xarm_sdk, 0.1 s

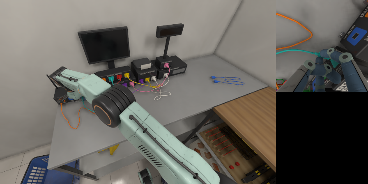R 612 371 44, 26 -1 -97, 97 -2 26, 16, tips 0 28 102, 10 -2 144, -10 -1 144. Base. Head -21 47. Camera 56 182 603, 64 -24 -73, -35 -94 0
arm.set_servo_cartesian([612.5, 370.7, 43.8, 165.0, 0.3, 89.0])
arm.set_gripper_position(96)
arm.move_thumb(0.0, 28.2, 102.3)
arm.move_index(10.0, -1.6, 143.5)
arm.move_middle(-9.7, -1.4, 143.7)
base.move(0.0, 0.0, 0.0)
head.move(-20.6, 47.0)

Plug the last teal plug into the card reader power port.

arm.set_servo_cartesian([621.5, 370.1, 43.6, 164.6, 0.4, 89.7])
arm.set_gripper_position(122)
arm.move_thumb(0.0, 28.3, 102.1)
arm.move_index(-12.9, -4.5, 129.7)
arm.move_middle(12.1, -3.9, 131.3)
